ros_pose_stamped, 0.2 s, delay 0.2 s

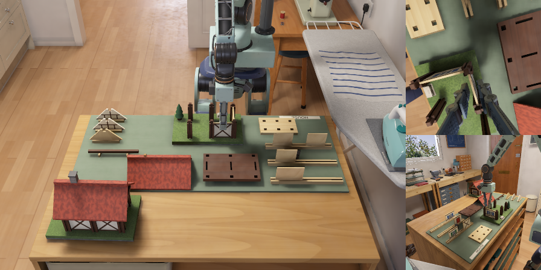R 455 -51 101, 1 0 -100, 100 1 1, 20. Base. Camera 1638 -92 1069, -75 -2 -66, -2 100 0
pose: {position: {x: 0.4551, y: -0.0512, z: 0.1010}, orientation: {x: 0.702, y: 0.712, z: 0.003, w: 0.002}}
gripper: {position: 0.0200}
base: {forward: 0.0000, left: 0.0000, turn_left: 0.000}

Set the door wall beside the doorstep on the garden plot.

pose: {position: {x: 0.4696, y: -0.0243, z: 0.1635}, orientation: {x: 0.702, y: 0.712, z: 0.002, w: 0.003}}
base: {forward: 0.0000, left: -0.0002, turn_left: 0.000}
